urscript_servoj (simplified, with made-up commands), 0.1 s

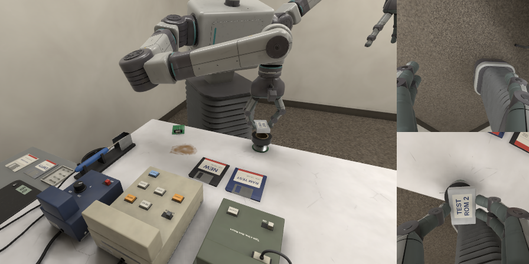R joints 90 36 -68 96 -103 103 -10, 568 -108 834, 0 0 -100, -40 -92 1, 35, tips 0 -27 145, 12 26 147, -12 26 146. L joints 19 126 1 102 -54 85 -79, 496 426 1024, 0 0 -100, 0 -100 0, 126, tips 0 75 145, 12 -74 147, -12 -74 147. Torso joints 126. Camera 1026 -464 1138, -82 26 -51, 33 94 -4
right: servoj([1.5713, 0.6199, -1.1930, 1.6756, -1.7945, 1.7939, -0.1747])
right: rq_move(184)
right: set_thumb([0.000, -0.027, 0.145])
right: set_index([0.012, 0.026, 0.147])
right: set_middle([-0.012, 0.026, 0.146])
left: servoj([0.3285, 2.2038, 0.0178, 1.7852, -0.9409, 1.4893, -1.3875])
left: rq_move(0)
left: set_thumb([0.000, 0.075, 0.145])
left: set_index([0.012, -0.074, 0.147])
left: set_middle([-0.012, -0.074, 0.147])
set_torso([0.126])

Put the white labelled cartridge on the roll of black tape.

right: servoj([1.5724, 0.6059, -1.1984, 1.6569, -1.7989, 1.7872, -0.2070])
right: rq_move(214)
right: set_thumb([0.000, -0.014, 0.142])
right: set_index([0.012, 0.016, 0.144])
right: set_middle([-0.012, 0.017, 0.144])
